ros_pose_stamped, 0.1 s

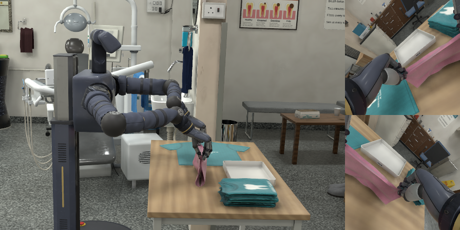R 539 -296 136, 11 2 -99, 99 11 11, 0, tips 15 39 124, 22 51 126, 4 51 125, -12 47 122, -28 49 109. L 535 -82 135, 11 -1 -99, -99 9 -11, 0, tips 14 -43 124, 22 -51 126, 2 -50 124, -12 -47 122, -28 -49 109. Base. Camera 377 -2135 705, 1 98 -21, 100 -1 3
right_pose: {position: {x: 0.5393, y: -0.2958, z: 0.1359}, orientation: {x: 0.664, y: 0.746, z: 0.041, w: 0.035}}
right_gripper: {position: 0.0000}
right_thumb: {thumb_x: 0.0148, thumb_y: 0.0389, thumb_z: 0.1243}
right_index: {index_x: 0.0221, index_y: 0.0512, index_z: 0.1259}
right_middle: {middle_x: 0.0037, middle_y: 0.0509, middle_z: 0.1250}
right_ring: {ring_x: -0.0125, ring_y: 0.0475, ring_z: 0.1220}
right_little: {little_x: -0.0280, little_y: 0.0492, little_z: 0.1093}
left_pose: {position: {x: 0.5351, y: -0.0821, z: 0.1352}, orientation: {x: -0.675, y: 0.736, z: -0.040, w: 0.035}}
left_gripper: {position: 0.0000}
left_thumb: {thumb_x: 0.0139, thumb_y: -0.0433, thumb_z: 0.1239}
left_index: {index_x: 0.0218, index_y: -0.0514, index_z: 0.1260}
left_middle: {middle_x: 0.0020, middle_y: -0.0499, middle_z: 0.1245}
left_ring: {ring_x: -0.0125, ring_y: -0.0466, ring_z: 0.1219}
left_little: {little_x: -0.0280, little_y: -0.0492, little_z: 0.1093}
base: {forward: 0.0000, left: 0.0000, turn_left: 0.000}

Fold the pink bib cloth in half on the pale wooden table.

right_pose: {position: {x: 0.5274, y: -0.2967, z: 0.1247}, orientation: {x: 0.663, y: 0.745, z: 0.055, w: 0.046}}
right_thumb: {thumb_x: 0.0200, thumb_y: 0.0750, thumb_z: 0.1050}
right_index: {index_x: 0.0181, index_y: 0.0289, index_z: 0.1145}
right_middle: {middle_x: 0.0049, middle_y: 0.0418, middle_z: 0.1198}
right_ring: {ring_x: -0.0125, ring_y: 0.0474, ring_z: 0.1220}
right_little: {little_x: -0.0279, little_y: 0.0499, little_z: 0.1093}
left_pose: {position: {x: 0.5233, y: -0.0809, z: 0.1241}, orientation: {x: -0.675, y: 0.735, z: -0.053, w: 0.044}}
left_thumb: {thumb_x: 0.0203, thumb_y: -0.0774, thumb_z: 0.1050}
left_index: {index_x: 0.0185, index_y: -0.0282, index_z: 0.1149}
left_middle: {middle_x: 0.0043, middle_y: -0.0414, middle_z: 0.1198}
left_ring: {ring_x: -0.0125, ring_y: -0.0473, ring_z: 0.1219}
left_little: {little_x: -0.0279, little_y: -0.0494, little_z: 0.1093}
